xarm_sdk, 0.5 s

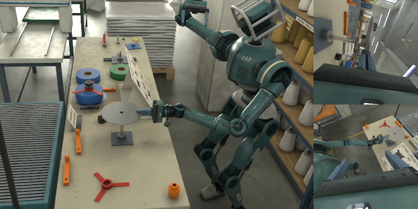R 302 -181 531, 38 64 -67, 87 -49 3, 110. L 683 -14 166, 95 -31 0, 0 1 100, 4. Base. Camera 1289 1304 1139, -40 -74 -54, -90 44 6
right.set_servo_cartesian([302.4, -181.0, 531.2, 177.0, -47.9, 62.9])
right.set_gripper_position(850)
left.set_servo_cartesian([682.7, -14.3, 166.3, 89.7, 0.8, 72.0])
left.set_gripper_position(30)
base.move(0.0, 0.0, 0.0)

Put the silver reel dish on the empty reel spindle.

right.set_servo_cartesian([301.8, -180.9, 531.4, 177.0, -47.9, 62.9])
left.set_servo_cartesian([680.4, -14.2, 157.7, 89.1, -0.2, 72.0])
left.set_gripper_position(0)
